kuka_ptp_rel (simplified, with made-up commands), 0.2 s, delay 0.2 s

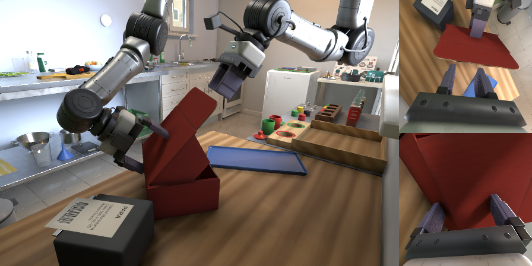R joints 24 5 -31 47 61 -99 -39, 373 -73 108, -65 49 -59, -47 35 81, 94. L joints -28 0 -26 129 -2 -72 -17, 264 44 256, 42 -33 -85, -60 -80 1, 40. Torso joints 645. Camera 706 319 346, -75 -56 -36, -61 79 3

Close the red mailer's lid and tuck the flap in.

R: PTP_REL {A1 0.03, A2 -0.01, A3 -0.01, A4 -0.07, A5 0.00, A6 0.02, A7 -0.04}
L: PTP_REL {A1 0.42, A2 -0.85, A3 -0.57, A4 -0.27, A5 -0.94, A6 -1.46, A7 0.23}
